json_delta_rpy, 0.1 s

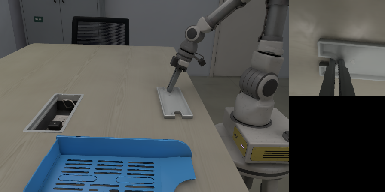R 322 -136 17, 34 2 -94, -5 100 0, 6. Camera 441 834 401, -1 -92 -40, -100 0 3

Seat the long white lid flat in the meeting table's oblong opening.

{"arm": {"position": {"x": 0.0, "y": 0.0, "z": 4.0}, "grip": 0.00}}
